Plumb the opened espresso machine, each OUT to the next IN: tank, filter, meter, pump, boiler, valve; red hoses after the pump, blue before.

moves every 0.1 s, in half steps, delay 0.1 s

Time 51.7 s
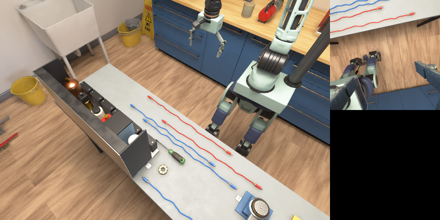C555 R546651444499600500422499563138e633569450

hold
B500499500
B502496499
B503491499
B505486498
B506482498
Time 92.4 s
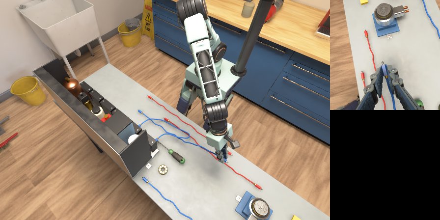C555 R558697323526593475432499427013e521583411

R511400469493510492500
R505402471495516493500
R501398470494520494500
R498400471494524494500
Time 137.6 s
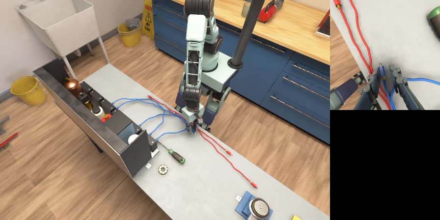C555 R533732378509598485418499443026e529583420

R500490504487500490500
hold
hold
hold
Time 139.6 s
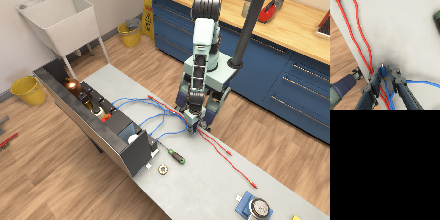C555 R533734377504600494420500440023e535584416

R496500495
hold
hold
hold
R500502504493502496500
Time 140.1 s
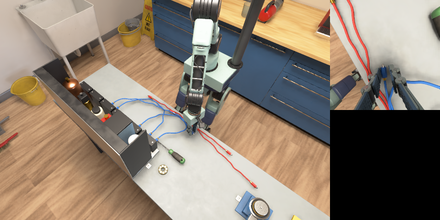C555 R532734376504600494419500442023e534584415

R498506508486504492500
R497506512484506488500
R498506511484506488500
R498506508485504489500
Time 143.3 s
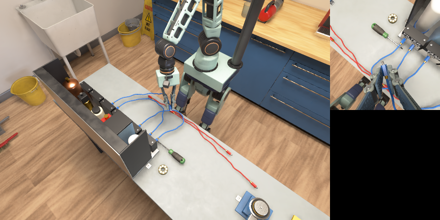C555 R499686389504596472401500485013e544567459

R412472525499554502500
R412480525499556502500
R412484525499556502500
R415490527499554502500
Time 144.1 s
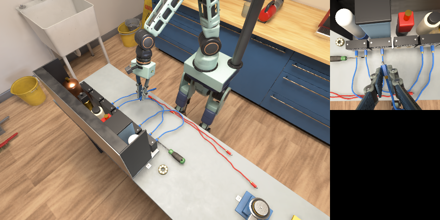C555 R465684401484596475416500554013e537568460

R485592538503512499500
R488596537503510499500
R488596532504510498500
R485588526505510499500
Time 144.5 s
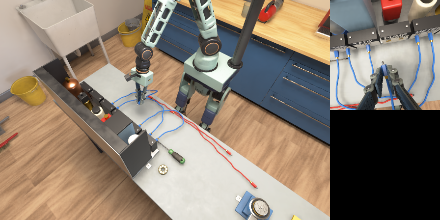C555 R461704409484596479421500562013e523572459

R478578510505510499500
R473564494503508499500
R468546479503506499500
R467528469
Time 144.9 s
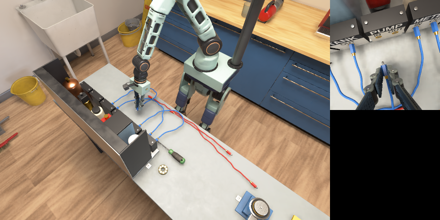C555 R456721410484597482426500567013e509580453

R471516470500502500500
R477508475500502500500
R486504485
R492502491
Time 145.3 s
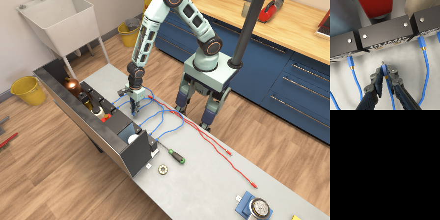C555 R450724404484597483427500568013e503585448

hold
hold
hold
R493498492
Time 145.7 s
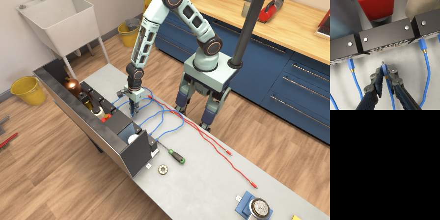C555 R450724403484597483427500568013e503586447

R486498485e489508498
R480500482
R482500483
R486500485
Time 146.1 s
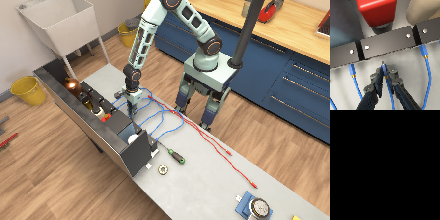C555 R446724400484597483427500568013e500588446

R489500487
R488498489499500502500
R486498488498500503500
R482496483494500506500
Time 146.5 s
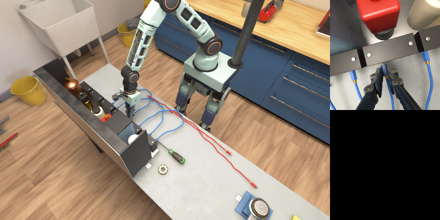C555 R445724398484597483427500568013e500588445

R478494478
R472492472493498508500
R468490468492500509500
R464490466491500511500
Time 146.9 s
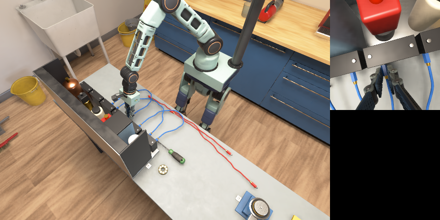C555 R444724398485597483426500568013e499589445

R461490464
R461490464
R467492469
R480494482494500506500
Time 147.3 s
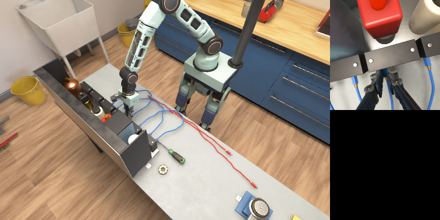C555 R443724396484597482426500568012e498590444

R491496492498500503500
R500498500502500501500
R508500507503500499500
R508502509
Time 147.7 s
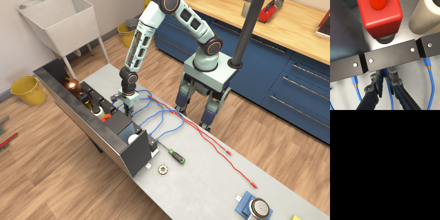C555 R443724396484597483426500568012e499589444

R508502509502500497500
hold
hold
R504500505
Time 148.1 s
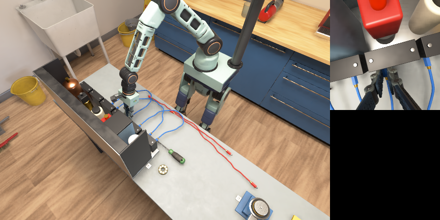C555 R443724396484597483426500568012e499589444

R502500501501500498516
R500500500
hold
hold
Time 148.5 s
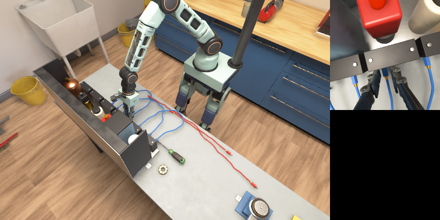C555 R443724396484597483426500568028e499589444

R500498500500500500504
R502492504
R508482507
R518466517500496500500
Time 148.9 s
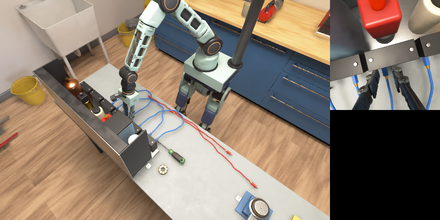C555 R443723397484597483426500568032e499589444

R528452523500492500500
R544446520500488500500
R558450508500482500500
R571468485500478500500
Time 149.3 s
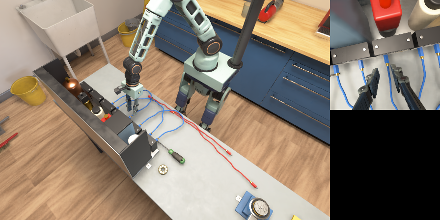C555 R451712400485597482422500562032e507582450

R580484465501478498500
R588494447501478498500
R593500438500476500500
R591502437500476500500
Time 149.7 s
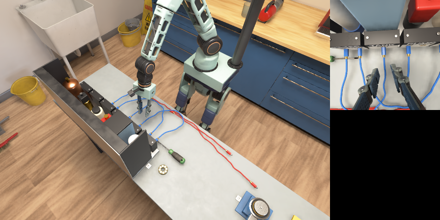C555 R469709392488597480412499548032e516576450

R590502439498478499500
R591502437498478499500
R591504437498478499500
R593508438500476500500
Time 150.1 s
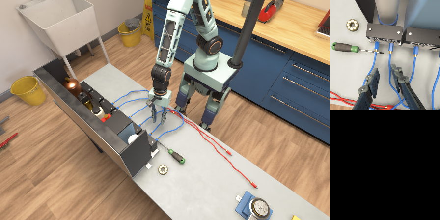C555 R489709378491597477405499532032e522575445

R590512439500476500500
R591514437498476499500
R589516438498478499500
R590518439498478499500
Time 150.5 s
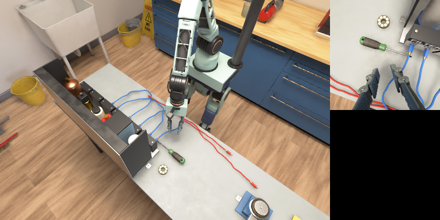C555 R509712365495597476401499515032e527576436

R593520438499476497500
R591520437498476499500
R589518438498476499500
R589516441498478499500
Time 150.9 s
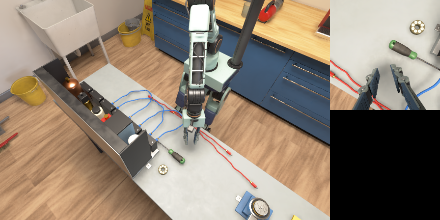C555 R529716351500597475400499498032e531579425

R589518441498478499500
R590518439498476499500
R591516437498476499500
R591510437498476499500e521534452
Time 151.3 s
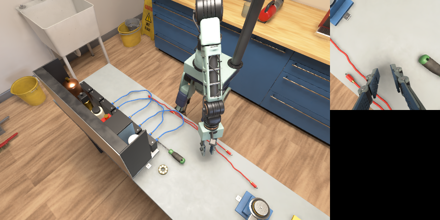C555 R549720338505597475402500480032e536585413

R593506438498478499500e521534455
R590504439498478499500e523536456
R590502439498476499500e527538458
R593500438498476499500e528540456
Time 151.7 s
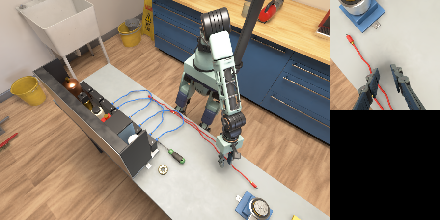C555 R569722324509597476407500464032e541593403

R593502438498478499500e529544457
R590506439498478499500e530550455
R583512444498478499500
R569516452498482499500
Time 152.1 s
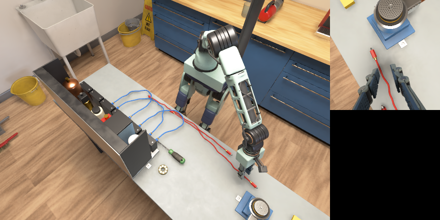C555 R589722311513597478414500448032e548603393

R553520464498486499500
R535516476497490498500
R521512487497494498500
R507506495
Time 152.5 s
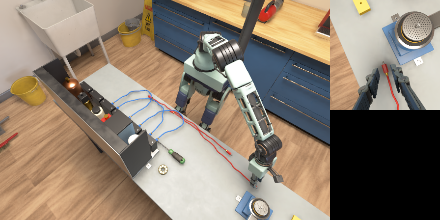C555 R599726304516596479420500440032e553613386

hold
hold
hold
hold
R499510502500498500500
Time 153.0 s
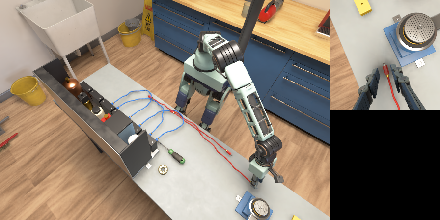C555 R600727304516596478420500440032e553614386

R498520503500496500500
R495534504500494500500
R495538504
R498534503
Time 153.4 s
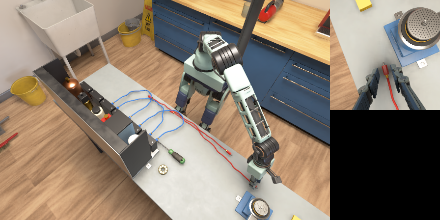C555 R599732305517596479422500437032e553616385

R500520500
R500510500
hold
R500502500500498500468
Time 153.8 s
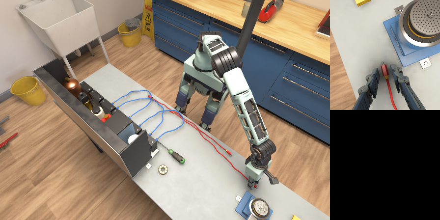C555 R599735305517596479422500437032e553618383

hold
R500502500500500500500
hold
hold
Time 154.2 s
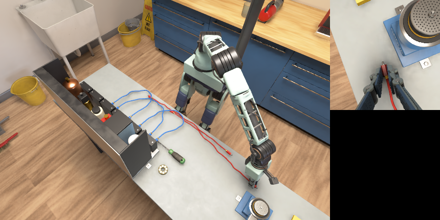C555 R599736305517596479422500437014e553618383

hold
hold
hold
R500490500
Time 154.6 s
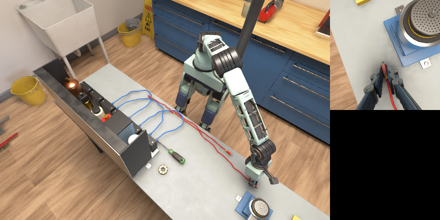C555 R599736305517596479422500437013e553618383

R500476500
R499450502
R498428503497500498500
R499400506494498494500
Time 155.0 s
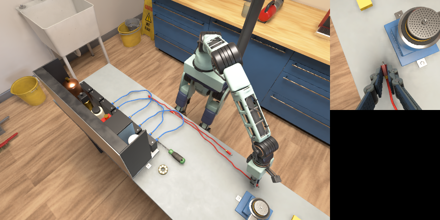C555 R599726305517596477422499437013e552612387

R498384508492496493500
R496372507492496493500
R497368510492498491500
R493370508492500491500
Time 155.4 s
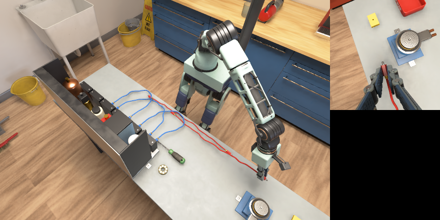C555 R598699307523593471423499436013e546597398

R486372504491500492500
R477374496491504492500
R466378487492510491500
R455384479491516492500e481472542
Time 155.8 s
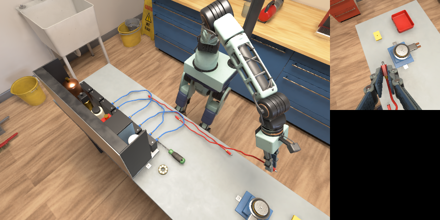C555 R594675307527590465422499438013e542588408

R447386472491520492500
R441384471491522492500
R441384471490522494500
R441386471489522496500
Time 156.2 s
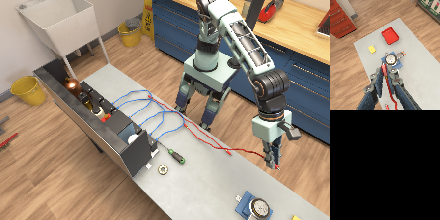C555 R582650302526585455414500450013e539582416

R442386472489522496500
R441388471489522496500
R440388472489522496500
R441392475490524497500
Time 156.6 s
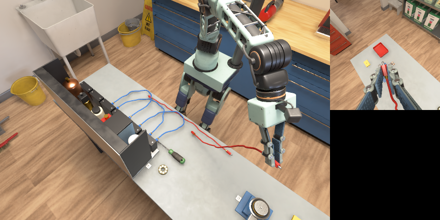C555 R570625296521580444407500465013e540579421

R435398481490526497500
R427418499496532500500
R411438518502540501500
R401462540506548501500
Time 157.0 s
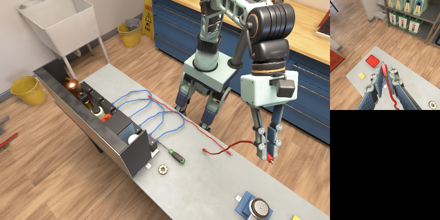C555 R554604294509577437401500486013e541579421

R390478555511554502500
R384488565514558499500
R385494568515558497500
R391506569514554496500
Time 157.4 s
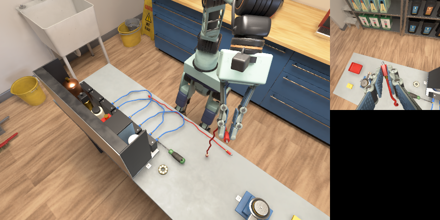C555 R531600306486582444403501526013e543576426

R400522574514550496500
R412542576511542497500
R426560577508534498500
R433574581506530497500
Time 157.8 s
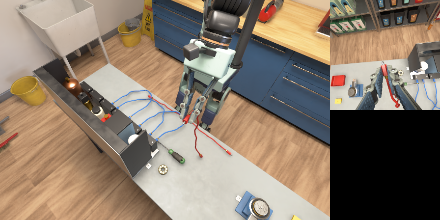C555 R510606322472586458418500557013e542573432

R437578581505528496500
R436582583505528496500
R439582582505526496500
R438582584505526496500
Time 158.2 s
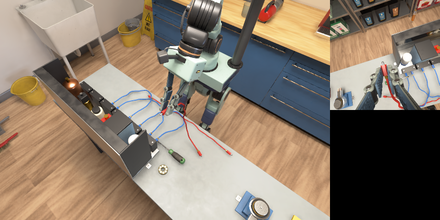C555 R494626342466589468433501574013e546568447

R437582582505528496500
R438582580505526496500
R439584582505524496500
R444584581503516495500
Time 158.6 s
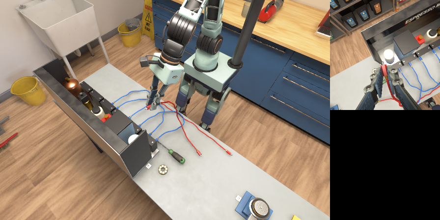C555 R482641357464590477447501585013e547567451

R449588581503508495500
R452592579503500495500
R458594577506492494500
R460596578506488494500
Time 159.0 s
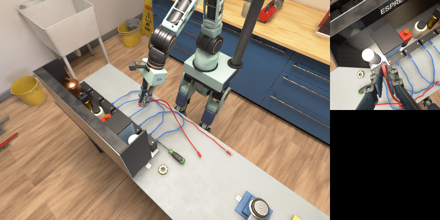C555 R471661374467592480450501587013e546567454

R460598578504488493500
R461598579504488493500
R461596577506486494500
R460598578506486494500e435516497
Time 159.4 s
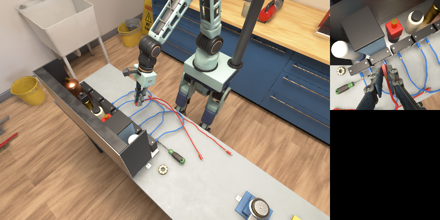C555 R461686394474595481441500581013e536569452

R461594577505488496500e426522504
R461598579505486496500
R462596575505486496500
R460590558506488494500
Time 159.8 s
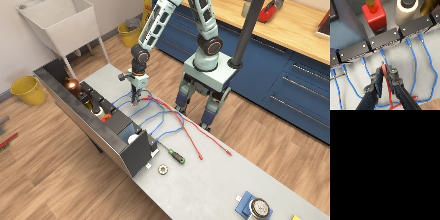C555 R454704408479596481434500575013e523573453

R456582537505488496500
R454566508506490497500
R457548487505492499500
R463530472503494499500
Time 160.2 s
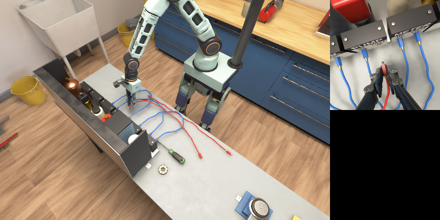C555 R443722413485597484428500569013e502585452

R470516471
R478508478
R487504486
hold
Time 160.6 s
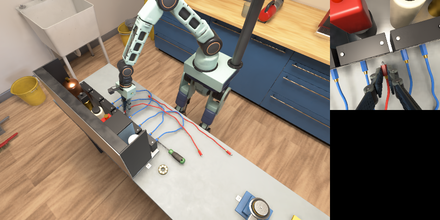C555 R438724409485598484427500568013e498589449

hold
hold
R496498495500498500500
R493498492
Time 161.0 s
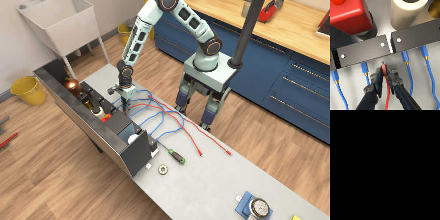C555 R438724408485597484427500568013e498589448

R492500491
R490500490
R488498489499500502500
R485498487498500503500
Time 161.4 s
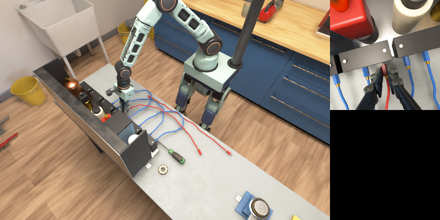C555 R436724406485598484426500568013e497590447

R482496483497500505500
R478494478493500508500
R472492472
R468490468492500509500
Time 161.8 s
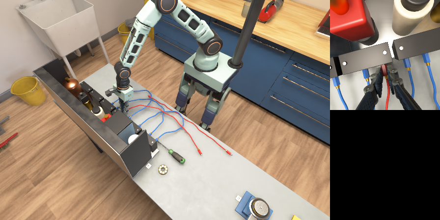C555 R435724406485597484427500568013e497591447

R464490466
R462490462490500513500
hold
R470490469
